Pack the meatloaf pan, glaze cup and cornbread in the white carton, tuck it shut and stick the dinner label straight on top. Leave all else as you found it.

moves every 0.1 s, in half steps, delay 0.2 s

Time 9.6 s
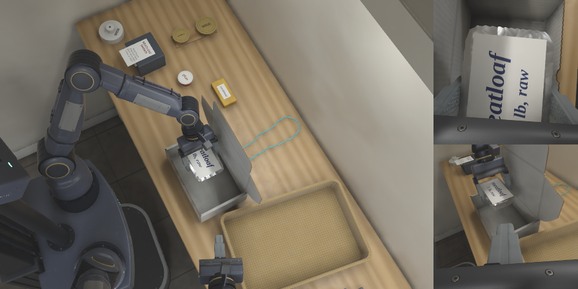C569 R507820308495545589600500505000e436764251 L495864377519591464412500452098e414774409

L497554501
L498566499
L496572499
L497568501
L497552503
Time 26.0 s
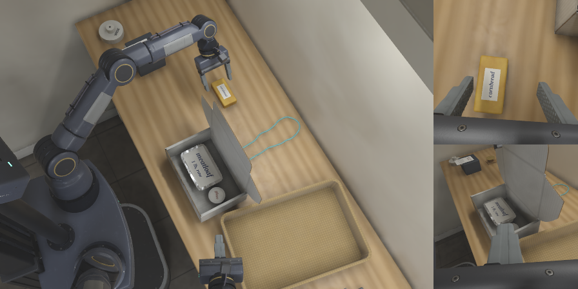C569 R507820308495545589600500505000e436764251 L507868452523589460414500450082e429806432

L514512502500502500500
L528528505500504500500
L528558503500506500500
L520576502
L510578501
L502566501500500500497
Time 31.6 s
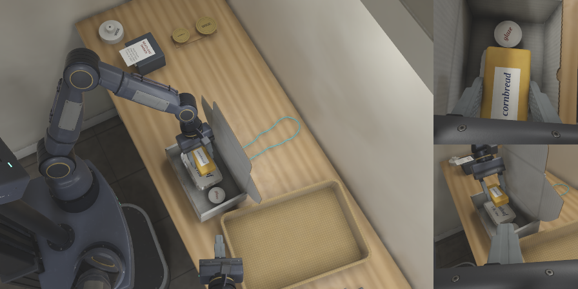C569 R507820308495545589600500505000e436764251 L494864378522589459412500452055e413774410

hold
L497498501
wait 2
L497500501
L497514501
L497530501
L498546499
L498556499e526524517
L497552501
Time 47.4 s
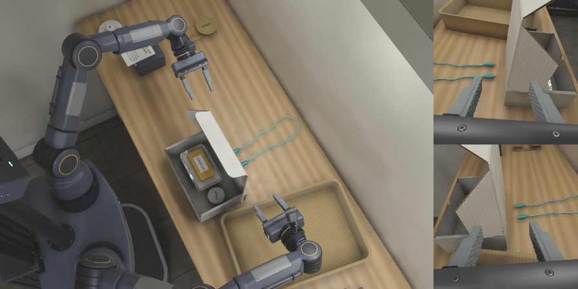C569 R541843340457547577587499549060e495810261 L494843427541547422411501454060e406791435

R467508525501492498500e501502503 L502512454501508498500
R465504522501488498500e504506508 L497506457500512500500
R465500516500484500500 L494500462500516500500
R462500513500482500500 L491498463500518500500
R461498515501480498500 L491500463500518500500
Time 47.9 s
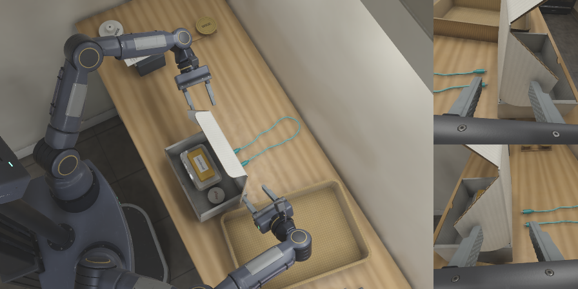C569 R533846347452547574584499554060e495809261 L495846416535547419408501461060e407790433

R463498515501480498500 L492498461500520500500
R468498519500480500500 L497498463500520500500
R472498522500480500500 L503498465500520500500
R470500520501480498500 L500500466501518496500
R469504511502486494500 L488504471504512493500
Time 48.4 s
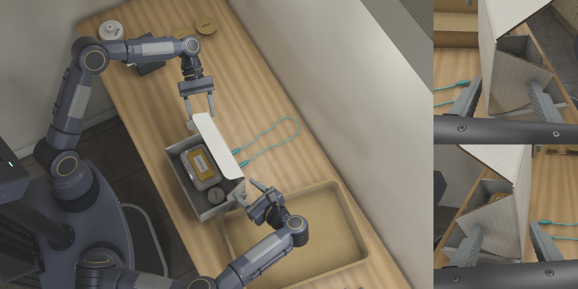C569 R525846351440547565573498569060e496809266 L494846407520547414403501478060e412791432

R465506497505494491500 L476504475506506489500
R465506486506498489500 L468508477506502487500
R466510482506500487500 L465512478506500487500
R468514483506500487500 L466514481506500487500
R468516483506500487500 L468518481506500487500
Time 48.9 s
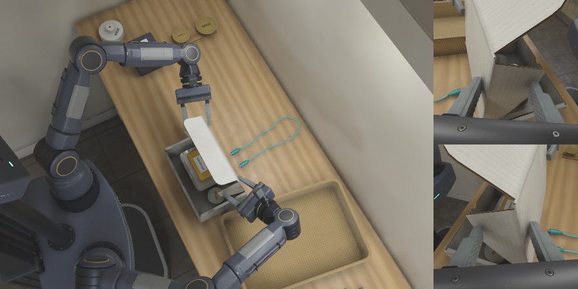C569 R517847351438550561566491575060e495807265 L490847400517550415402510486061e411789430

R468518483506500487500 L468520481506500489500
R471520484506500487500e485494463 L470522484506500489500
R473524485506500487500 L471524484508500488500
R475524487506500487500 L475524486508500490500
R477524488506500489500 L477524486505500491500
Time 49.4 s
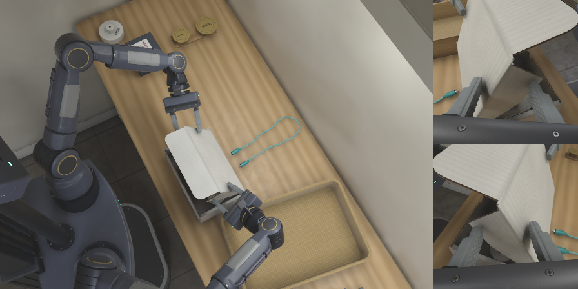C569 R510852348443553563564480574060e490803255 L483852396523552418403520486061e403784429

R482516492504500493500 L482518490502500492500
R491508495
hold
hold
hold
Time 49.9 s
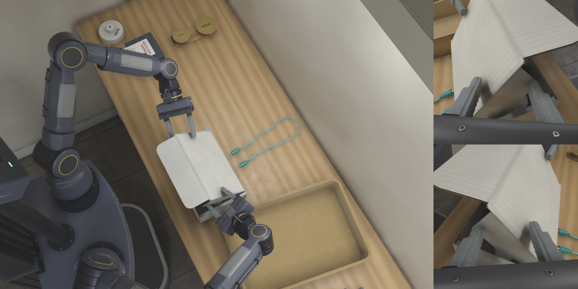C569 R505857345447554566562472573060e487802250 L479857394527553420405529487061e399782429

hold
R510488495
R524474491
R540456499500502500500
R544446512497504501460
R524456535488508504460
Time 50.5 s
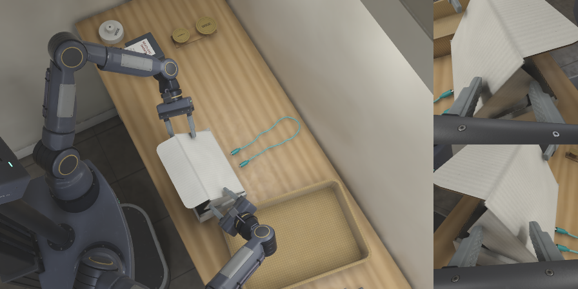C569 R508855344447554566562472573060e488802250 L479857394527554420405529487061e399782429

R500472557476514509460 L498500499
R476488579464522513460
R461500593456530517460e498468577
R452504600453532520473
R450504600453532520500
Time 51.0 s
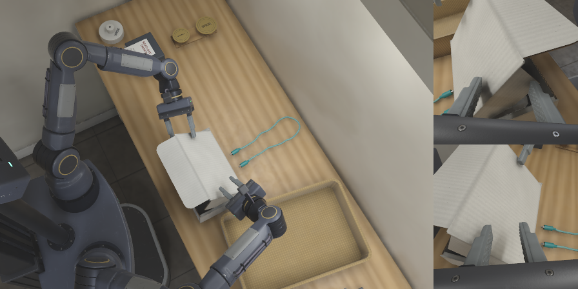C569 R512846356450561561571488570027e489797263 L479857394527553420405529488061e399782429

R454504596454532519500
R458506583459528516500
R461512555470520513500
R464522526480512508500
R472526501
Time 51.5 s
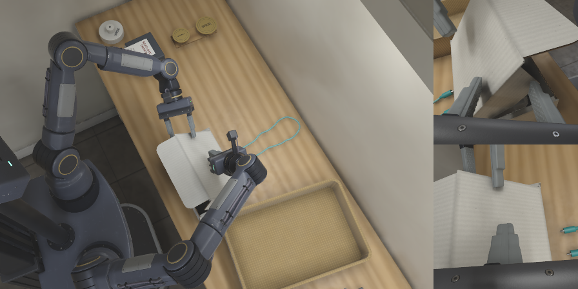C569 R500847381453576546586526545000e486791288 L479857394527553420405529488061e399782429

R477524493498502499500 L498498499
R487514489 L496492511
L494486530
L486484548
L476480555499496502460
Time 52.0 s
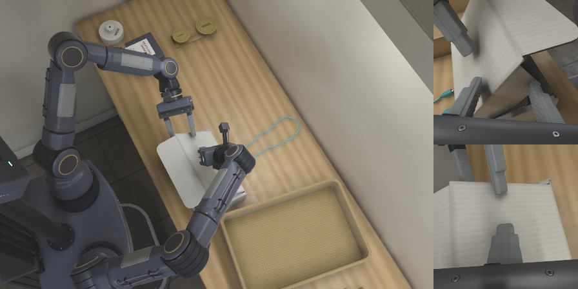C569 R494853383453578542587532537000e485790291 L479856395527553420405528488060e399782429

L463474534496486505460
L454464504492476510460
L442452472488464517460
L431444454484456522460
L430446443484452522471
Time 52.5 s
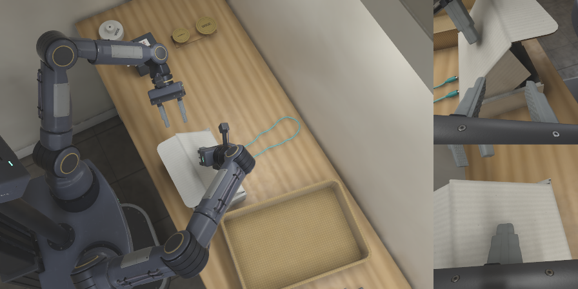C569 R494853383453578542587532537000e485790291 L472850405532552421406524478043e391778426

L440450438485450520500
L469468429488452517500
L503488419494460511500
L531506413499464508500
L542514417501470504500
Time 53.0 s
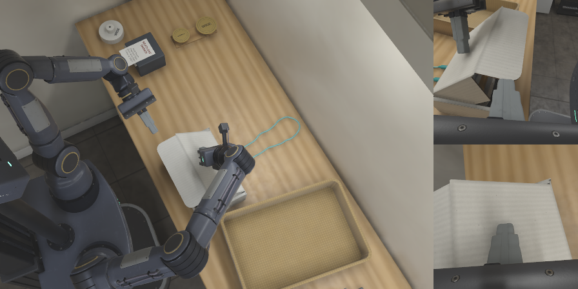C569 R493853383454578542587532537000e485790291 L457838390555550433422503438000e369763399

L535514433501476503500
L523510457502484501500
L511504478
hold
hold
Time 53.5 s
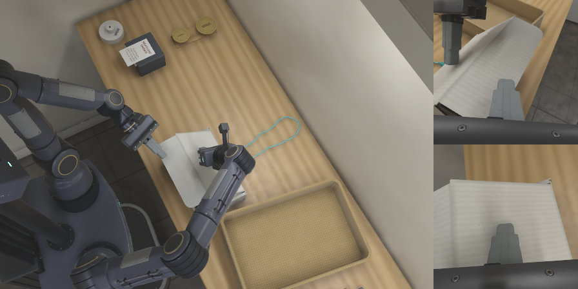C569 R493853383453578542587532537000e485790291 L465841372568553449440499420000e364762393

hold
R499500497499500502500 L499516497
R499502497 L501534498
R497502497 L504538499
R497502497501500498500 L506532502
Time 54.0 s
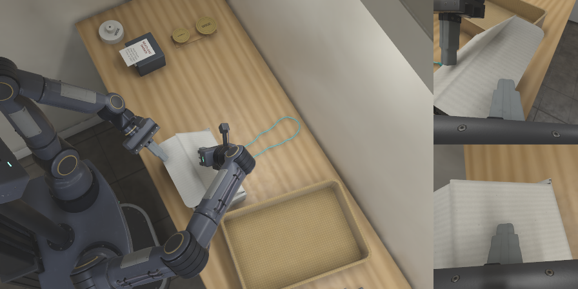C569 R493853383453577542587533537000e485790291 L466844371568553449440500420000e366762395

R495502496 L510530503
R493504496501500496500 L513532506
R491504495500498494500 L516532508
R491504495500498494500 L518530508
R489506494500498494500e501498492 L518524510e530520544
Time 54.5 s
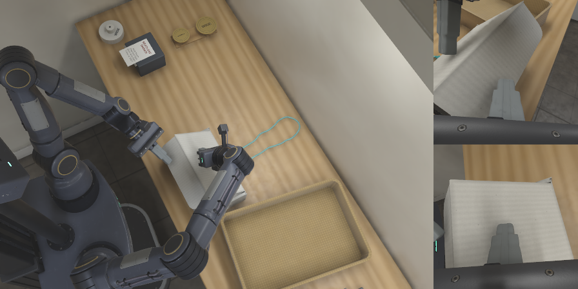C569 R493854383454578543588531537000e485790290 L469853372568553449440499420000e374764404

R488506492500498494500e499498491 L518520510
R488506492499498496500 L516514508
R488506492499498496500 L511510506
R487506494 L507506504
R487506494499498497500 L505502504
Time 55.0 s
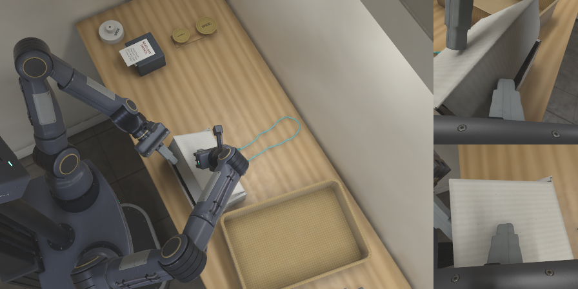C569 R492855382458580543589526538000e484788288 L472859374568553449440499420000e381769414

hold
L504496501
hold
L504496501501498498500
hold
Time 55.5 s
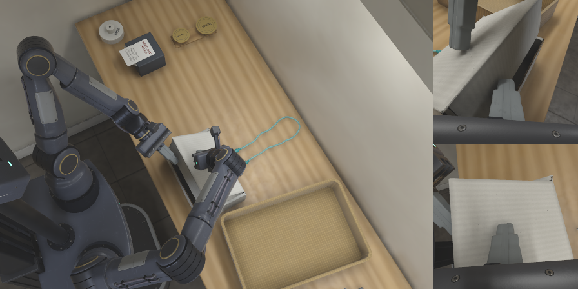C569 R491856382461581543589523538000e483787288 L473860375567553449440499420000e383770416

hold
R489506494498498499500 L500498500
R486510491499498496500 L497502497
R482514490498498493500 L495508496
R482516490499498491500 L495510496
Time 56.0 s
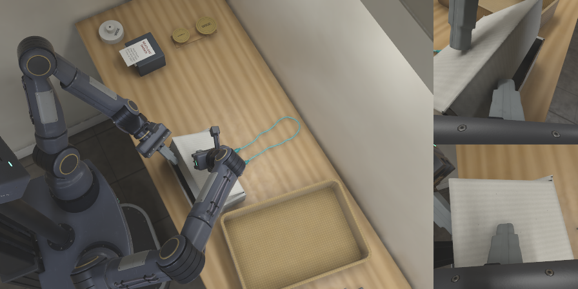C569 R491856382461582543590522538000e483787288 L473861375568553449440499420000e383770416

R482518490499498489500 L494512498
R480522489500498487500 L493512496
R480524489497496489500 L491512495
R482522490497496489500 L490508497
R482524492497498489500 L481500500
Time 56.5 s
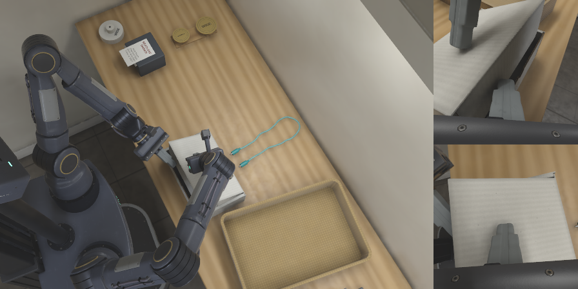C569 R489860380471585544591512539000e480783286 L471865373568553449440499420000e385772419

R482524492499500489500 L471492505
R484526492499498489500 L466482520
R489524494499498489500 L467478537
R491528495 L470470566
R493526496499500497500 L474466584
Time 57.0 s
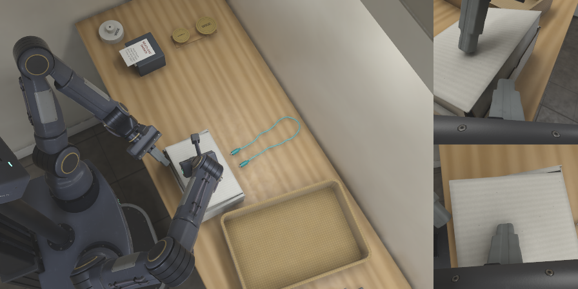C569 R486864379479587543592503540000e477780285 L465865375568553449440500420000e381770416

R495524496 L477466589
R495522496 L479468584
R496516499 L484476560
R496512499 L489484541
R496508499 L494492519
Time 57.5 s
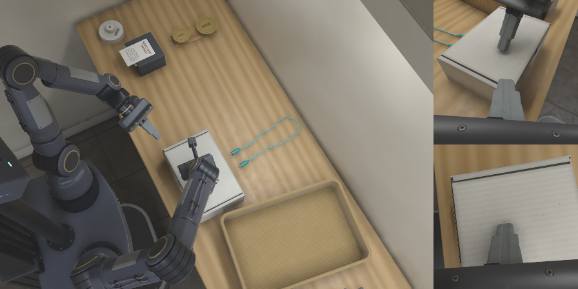C569 R485871378481588543592500540000e477781287 L458856397568553449441500420000e372765406

L499496504
R496506499
hold
hold
R496490499 L494500504510504501540
R499470497 L489504513521508501540
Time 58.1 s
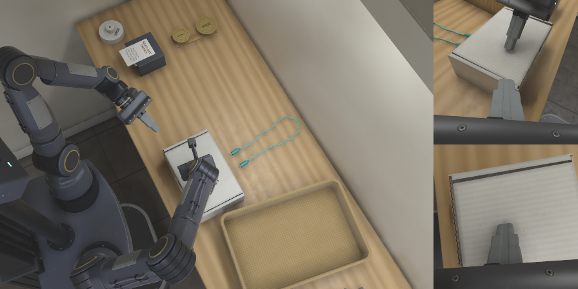C569 R485872378482588543592500540000e478781287 L457855401568553449441500420000e372765405

R508444490506500502500 L484506524535514501540
R518428478511500504500e491488451 L477506530546520500540
R535428459518500508500e499498426 L476506534552522500539
R548430442526500511500e503506413 L475508538554522501500
R560430433530500512500e501512408 L476508541556522502500
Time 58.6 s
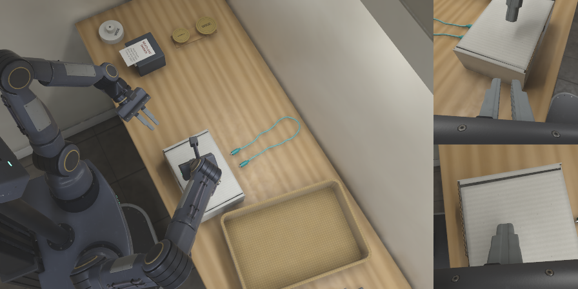C569 R487862376480587546592500540000e475779282 L454856406563564457433517428020e370763401

R560430431532500513500 L474508540558524502500
R555436436529500514500 L474506542556524504500
R548442442525500513500 L474504548554526503500
R535458459518500508500 L475504551554526503500
R523472474513500504500 L474502553555528505500
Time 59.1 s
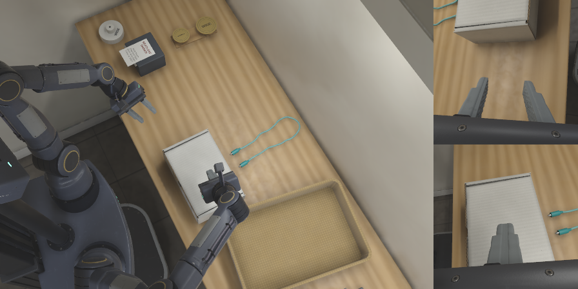C569 R501844360472570566592500540000e475781260 L448858416555582482420545460045e366761391

R510486489 L472500552553528505500
L474500555553528507500
L474500555553528507500
L476498555553530507500
L476496553550530508500
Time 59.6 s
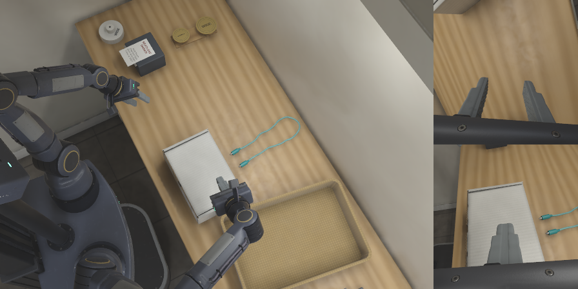C569 R507838354469562572592500540000e475783255 L442859429550586507414551501045e364761386

L476496555551532511500
L476496555549534512500
L476498553546534513500
L479498552548536514500
L479496550546536513500
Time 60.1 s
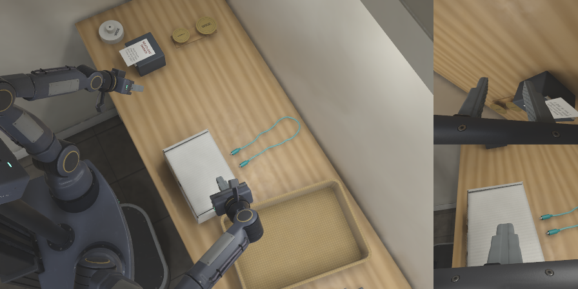C569 R507838354469562572592500540000e475783255 L436858443549581532417532546045e362761384

L482496542540532513500
L484498537534528513500
L485498533532528513500
L487496532532528513500
L485496533531530514500
